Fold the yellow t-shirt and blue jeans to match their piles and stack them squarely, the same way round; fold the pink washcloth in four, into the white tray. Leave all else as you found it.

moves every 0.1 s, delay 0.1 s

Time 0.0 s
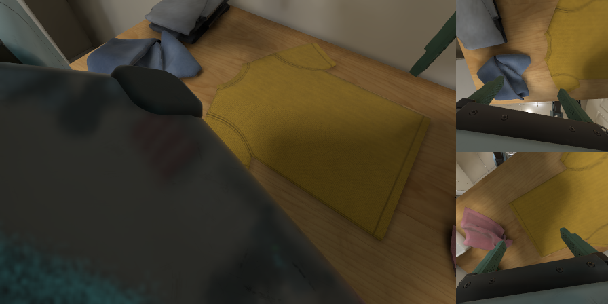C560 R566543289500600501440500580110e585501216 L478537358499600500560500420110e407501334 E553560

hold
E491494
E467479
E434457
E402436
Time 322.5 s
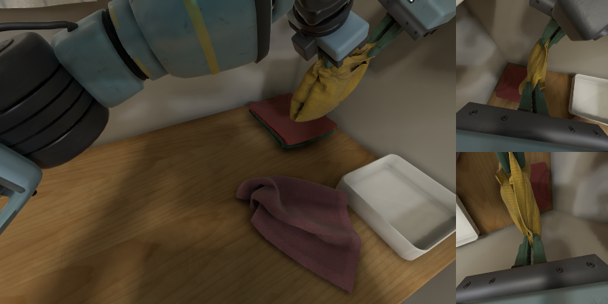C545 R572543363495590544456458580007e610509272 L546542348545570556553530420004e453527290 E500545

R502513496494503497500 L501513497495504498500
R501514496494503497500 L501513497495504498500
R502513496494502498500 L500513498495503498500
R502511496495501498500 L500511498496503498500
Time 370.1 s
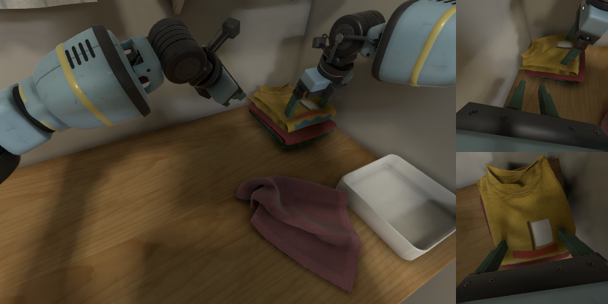C545 R552585373487595527591500542104e590525288 L505567365546564561552536422027e416545290 E500545

R500506500
hold
L500500500
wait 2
R501502499499500499500
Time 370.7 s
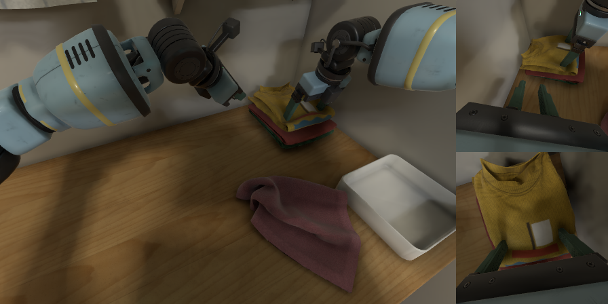C545 R552587373487596527591500542104e590526288 L505567365546564561552536422027e416545290 E500545

R501502497
R500502495499500500500
R501502494499500500500
R501502494
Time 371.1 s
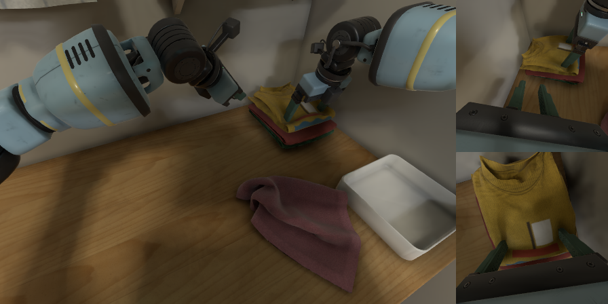C545 R552587371488596526591500542104e590526288 L505567365546564561552536422027e416545290 E500545

R500502494498500499500
R500501494
R500501494
R501501494499500500500
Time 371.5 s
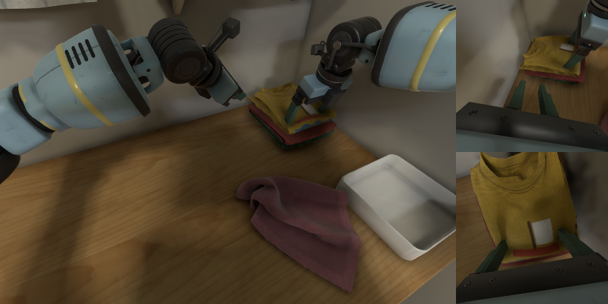C545 R552587369489596525591500542104e591525287 L505567365546564561552536422027e416545290 E500545

R501501496
R500501498499500500500
hold
R500501499
hold
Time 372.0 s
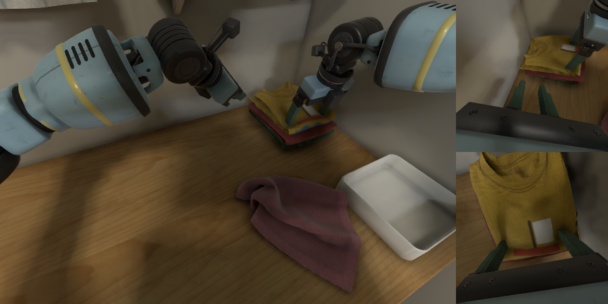C545 R552587368489597524591500542104e593524287 L505567365546564561552536422027e416545290 E500545

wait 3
R500500500
R500498500
R500496500
R500494500
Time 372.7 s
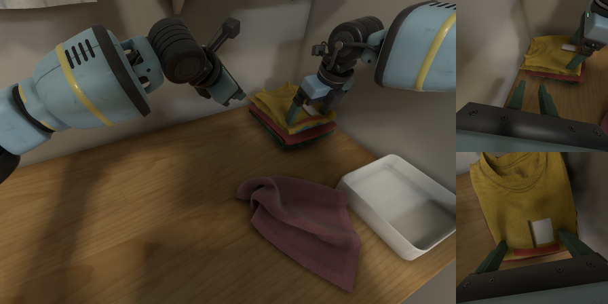C545 R552587368489597524591500542104e593524287 L505567365546564561552536422027e416545290 E500545

R500493500e498493499
R500491500
R500489500
R500488499500500500495
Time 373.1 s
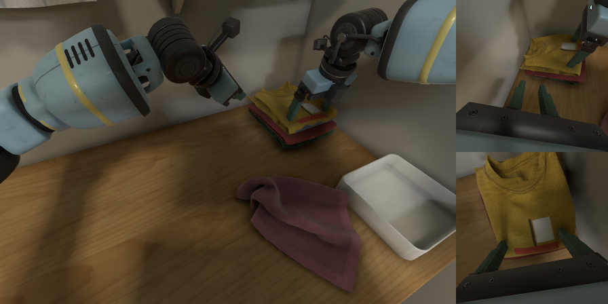C545 R552583367489597523591500542104e592522286 L505567365546564561552536422027e416545290 E500545

R500487499
R500486498501500499489
R500485495502500499500
R499483492503500499491
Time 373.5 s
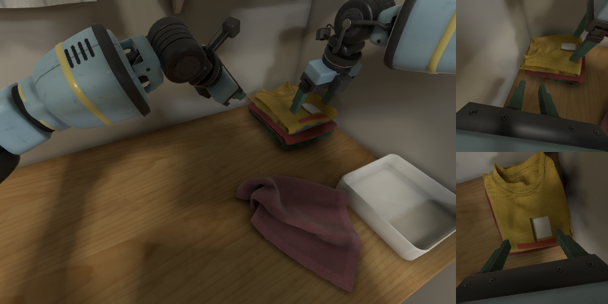C545 R552577366490596524591499542091e592519285 L505567365546564561552536422027e416545290 E500545

R498482489503501498500
R497482486502501498493
R497482486502500499500
R498483487502500499495
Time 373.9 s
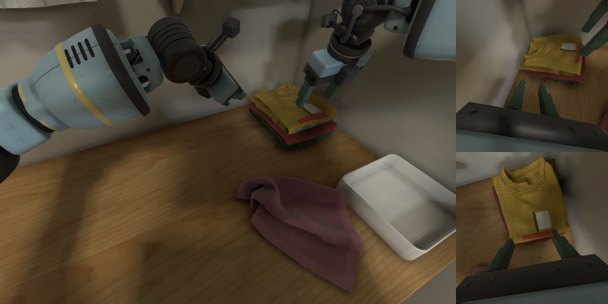C545 R551569361492596529591496541075e596513282 L505567365546564561552536422027e416545290 E500545

R498485488
R498487489501500499500
R498492493
hold
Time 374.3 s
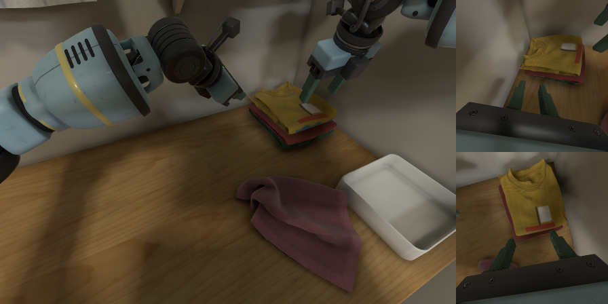C545 R550563356493595531591493541070e599509278 L505567365546564561552536422027e416545290 E500545

R500501500
hold
hold
B498502502
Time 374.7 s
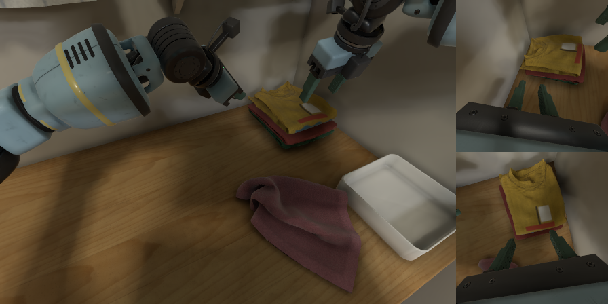C545 R550563356493595531591493541070e599508278 L505567365546564561552536422027e415545290 E500545

B496506505
B493510508
B489514512
B486518515
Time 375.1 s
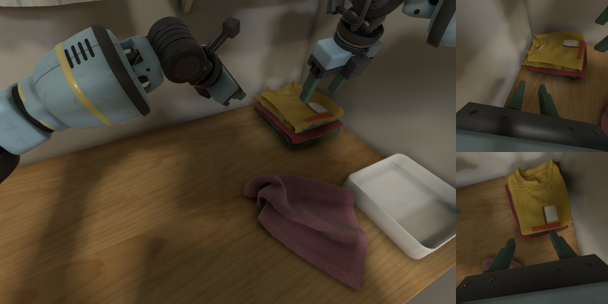C545 R550563356493595531591494541070e600508278 L505567365546564561552536422027e417545291 E500545

B483522518
B481525521
B479528524
B477530525
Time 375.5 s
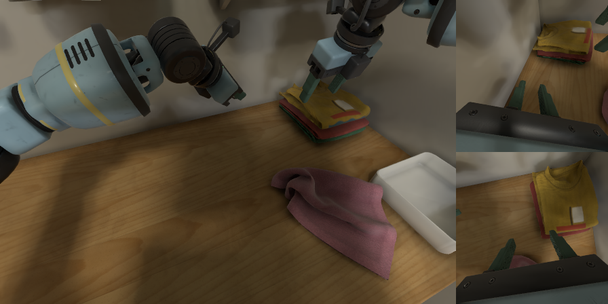C545 R550563356493595531591494541070e602508278 L505567365546564561552536423027e418545292 E500545

B475532527
B474534529
B473535530
B472536531
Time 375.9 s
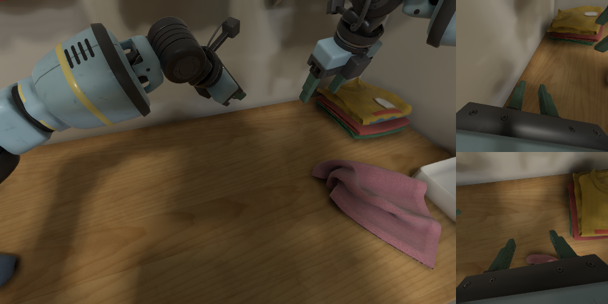C545 R550563356493595531591494541070e602508278 L505567365546564561552536422027e419545292 E500545

B471537531
B471537531
B472536531
B473535530
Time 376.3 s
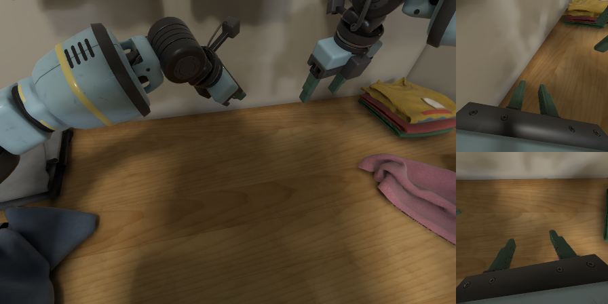C545 R550563356493595531591493541070e603508278 L505567365546564561552536422027e419545293 E500545

B474534529
B475532527
B477530525
B479527523
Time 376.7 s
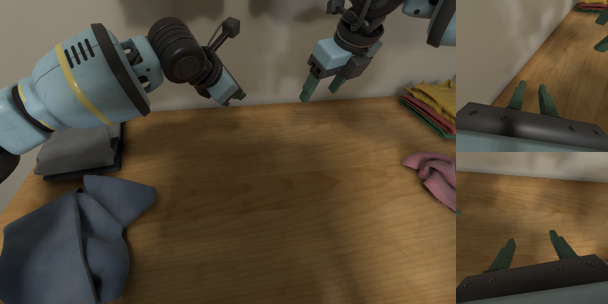C545 R550563356493595531591493541070e602508278 L505567365546564561552536422027e418545292 E500545

B482524521
B484521517
B487518514
B490514511
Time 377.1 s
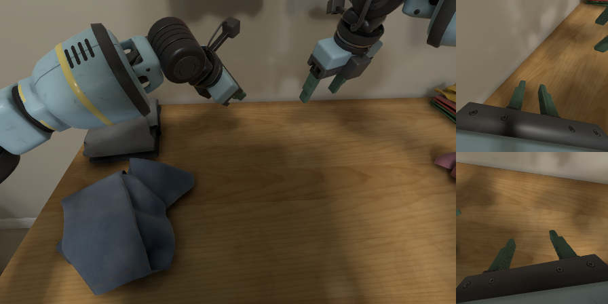C545 R550563356493595531591493541070e601508278 L505567365546564561552536422027e417545291 E500545

B493509508
B496505505
hold
hold
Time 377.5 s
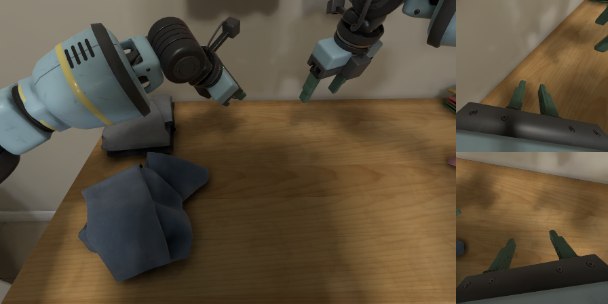C545 R550563356493595531591493541070e600508278 L505566365546564561552536422027e416545290 E500545

hold
hold
hold
B498501500
B492507501
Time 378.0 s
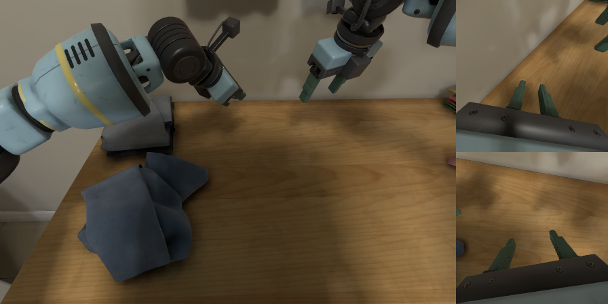C545 R550563356493595531591493541070e599508278 L505567365546564561552536422027e416545290 E500545

B482515502
B472522503
B465527503
B462530503
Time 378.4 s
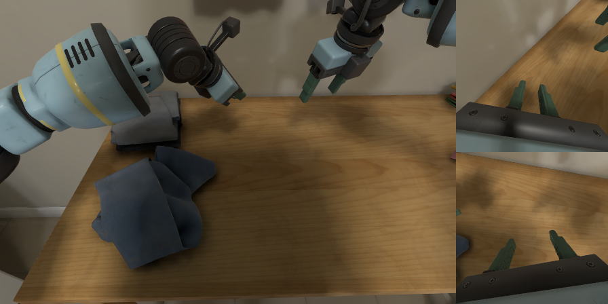C545 R550563356493595530591494541070e599508277 L505567365546565561552536422027e415545289 E500545

B464529503
B469524503
B477518502
B488509501
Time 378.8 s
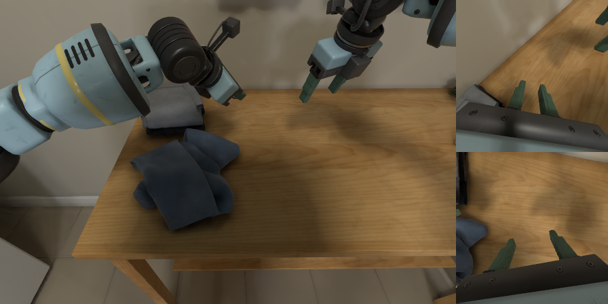C545 R550563356493595531591493541070e600508278 L505566365546564561552536423027e416545291 E500545

hold
hold
hold
hold
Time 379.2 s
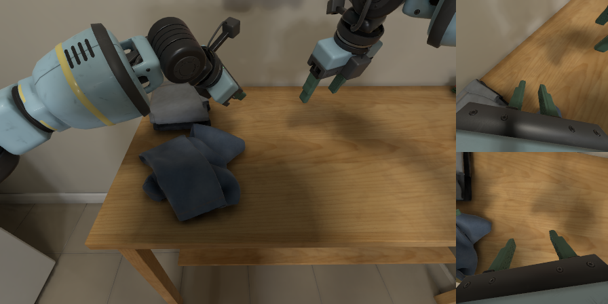C545 R550563356493595531591493541070e599508278 L505567365546564561552536422027e415545290 E500545

hold
hold
hold
hold
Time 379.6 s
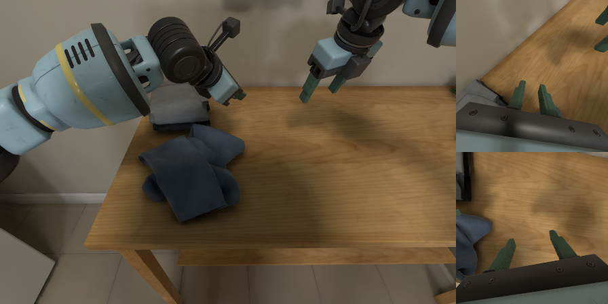C545 R550563356493595531591494541070e599508278 L505567365546564561552536422027e416545290 E500545

hold
R498500496498505502500 L493496495499502500500
R495500491497510504496 L487492491497505500500
R492500488496513506500 L482490488496507501500
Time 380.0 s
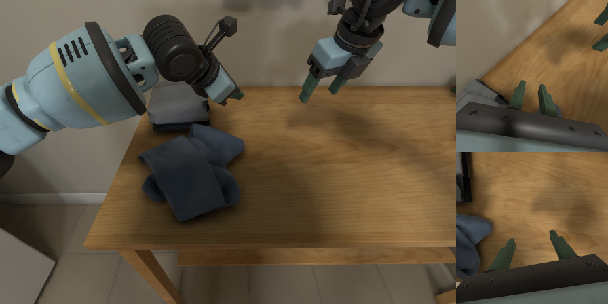C545 R549563355493595529593496536070e599508278 L503565363548565559550535421027e414545290 E500545

R492500487495515507496 L481491486496507501500
R493501488496513506500 L484493488497506500500
R494501491497511504500 L487496490497505500500
R494501492497510504500 L489496491497504500500
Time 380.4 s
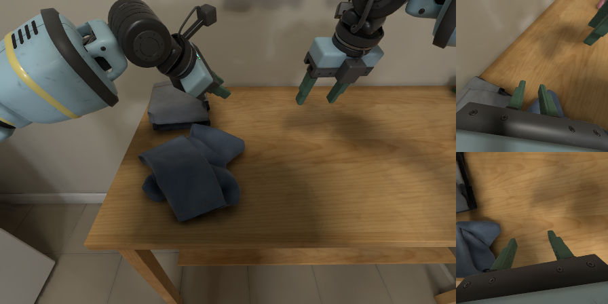C545 R546563350489596526598506517063e601507277 L496562358552568551542531415027e406544287 E500545

R494500491497509504497e504506501 L488496492497504501500
R494500491497510505500 L488497491498505501500
R493502491496510505500 L488497490498505500500
R493501491496510505500 L488498490497505500500
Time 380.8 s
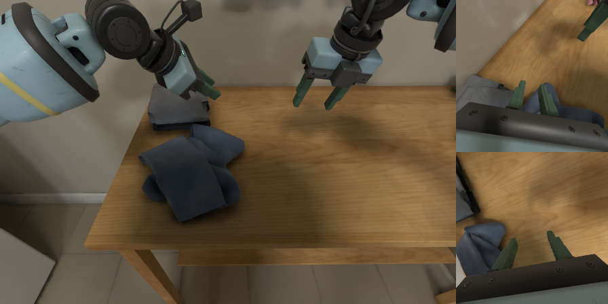C545 R543564346487596523599514501060e602509277 L491560354555571545536528411027e401543285 E500545

R492501490496511505496 L487498490497505501500
R493501490497511505500 L488498489497505501500
R492501490497511505500 L488498489497505500503
R491502489496511505500 L487499489497505500500
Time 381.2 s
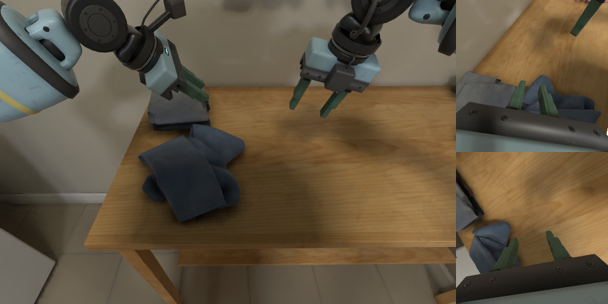C545 R540564342483596520596521484056e603508276 L485559349558573537529524407027e397544283 E500545

R491502489496511505496 L487499489496505501500e491497495
R492502489496512505500 L488499489496506500500e491497495
R492501490496512505500 L488499489497506500500
R491501490496512505500 L487500489497505501500
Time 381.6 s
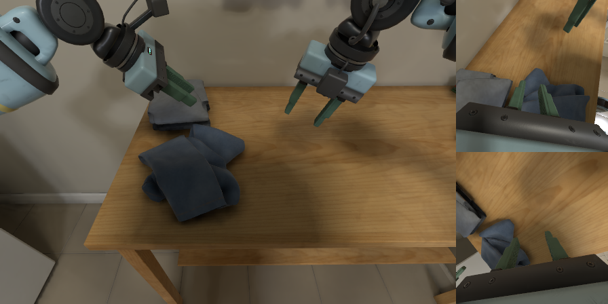C545 R536565337479596518590526466052e604508275 L480559344560575528521519404028e392543280 E500545

R490501489496512505496 L488500488497505501500
R491503488495511505500 L489501488497504501500
R490503489495510504500 L489502488498503501500
R490503490494510504500 L489503489499502501500
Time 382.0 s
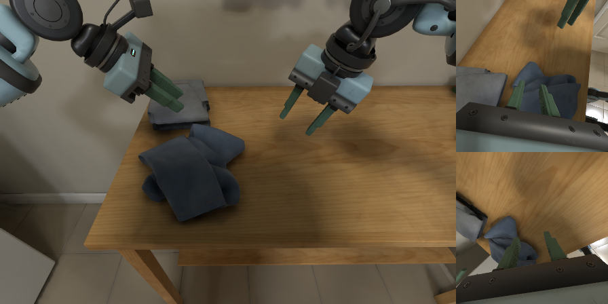C545 R532566332474595516580530449048e605507274 L475559339561577521514516402030e389544278 E500545

R489503489494510504497 L488503488499501502500
R489504489494510504500 L489504488498501502500
R489504489494510504500 L490505488498502502500
R489505489494510504500 L490507489498502502500
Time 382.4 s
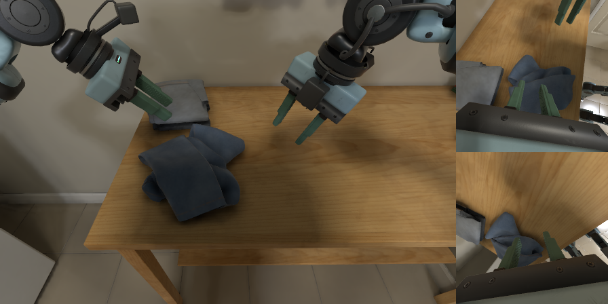C545 R527567327471595511569529434045e604507275 L470561334559578518512514402030e384544275 E500545

R489505489494510504497 L490507489
R489505490494510504500 L490508489499501501500
R489505490495510504500 L491509489498502502503
R489506490495509504500 L491509489498502502500
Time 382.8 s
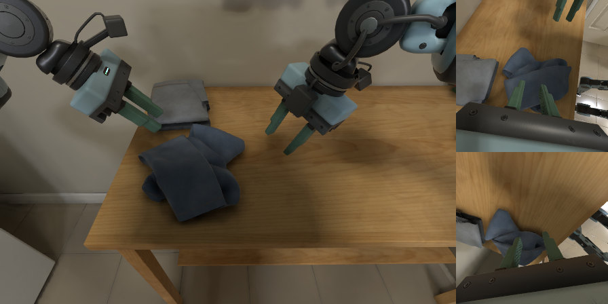C545 R522569323466594508557527422042e603508275 L465564329558580516510512401031e380546271 E500545

R490506490495509504497 L491509489498502501500
R490506490495509504500 L491509489499501501500
R490505491495509503500 L492510489499501502500e492500492
R489506491495508503500 L493510490498501502500e492498492
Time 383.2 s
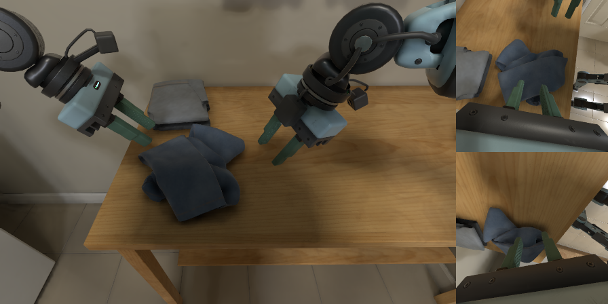C545 R518572318462592506543523413039e603508275 L461568324556582513507510401033e377547267 E500545

R488506491495508504496 L493511490e493501492
R486508488494511505500 L491514488498502501500
R484509486493513505500 L489517485498503502500
R484509487493512505500 L490517485498502502500
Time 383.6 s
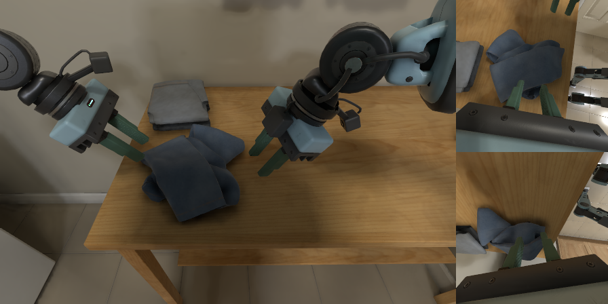C545 R512575313457590504528518406035e602508276 L458574319555583509504508400033e373548264 E500545

R486508489494510504500 L492515487499501502500
R492505493496506502500 L495509493499501501500
hold
L500500500
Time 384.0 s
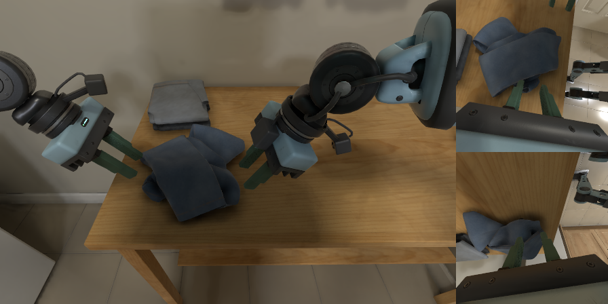C545 R507578310453588503515511402035e600508277 L455579314553584506502506400033e370550259 E500545

hold
R501500501 L501499500
R507500503 L507498499500500502500
R514500505499501500500 L514496497500500504500
R520501507 L520494496500501505500
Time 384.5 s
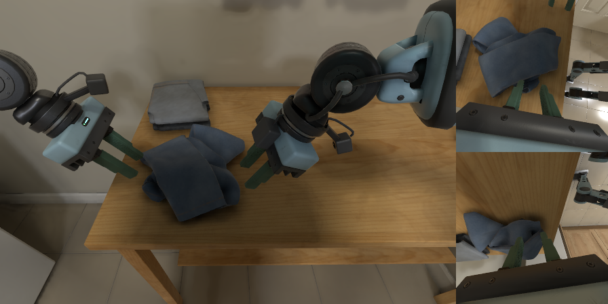C545 R509578310453588503516511402035e601508277 L456578314552585506502506400033e371550260 E500545

R522501508499501500500 L522494495500502506503
R522500508498501500500 L525495495500502506500
R523500508498502500500 L526497495499501507500
R523501509498502500500 L527497495499501507500e524489522
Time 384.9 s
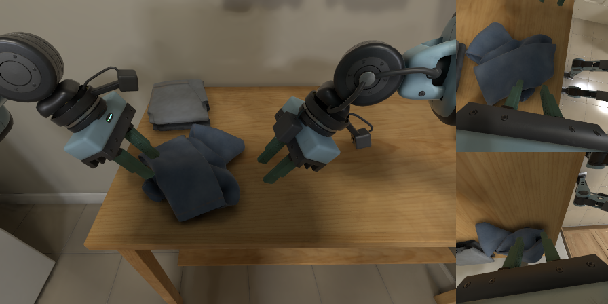C545 R517578313453588502514509401035e607511274 L466576312545589505500506400036e378547269 E500545

R522501509498502500500 L527497495500501507500e525489521
R519501507498502500500 L526499495500502508500e526490520
R516502506498502500500 L527500495499502508500e530489520
R513502505 L526501496499502507500
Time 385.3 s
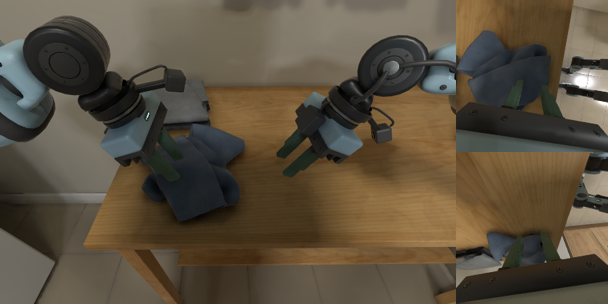C545 R527578317453588500511506401035e613514271 L477575310535594504497505400036e389543278 E500545

R510502504499501500500 L525503496499502507500
R507503503498502500500 L523506496499501506500
R505503503499502500500 L522509496500501506500
R504504503499502500500 L521511497500502506500
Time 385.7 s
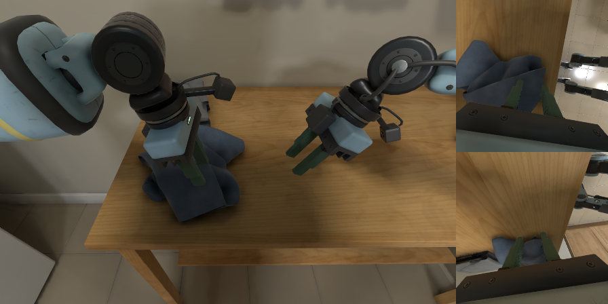C545 R532580319453588499508504400035e615516271 L488577308525597501494503400036e402540285 E500545

R503505502499502500500 L520511497499502506500
R502505501 L517512498499501505500
R502504501499501500500 L515512499500501505500
R501504500 L512512498500501504500
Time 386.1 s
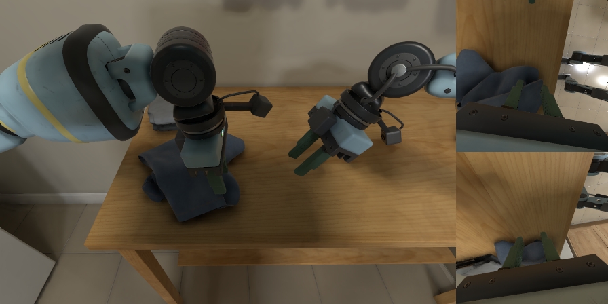C545 R533582320453588499506502400035e615517270 L497582307516599500492501400036e413540290 E500545

R500504500500501500500 L510509499500501503500
R500502500500501500500 L505506499
L502502500500500501500
L500500500
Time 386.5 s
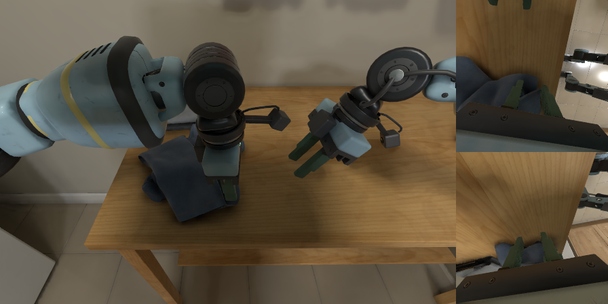C545 R533583320453588499504502400035e615517271 L501586307511599500490501400036e419541291 E500545

hold
L500500500
L500503500
L501507500
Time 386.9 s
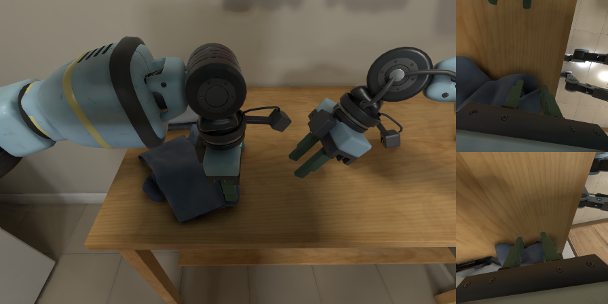C545 R533583320453588499504502400035e615518271 L501586307511599500490501400036e420541291 E500545

L501510500500500501500
L501511500501500502500
L500512500
L501513500501500501500e500502500
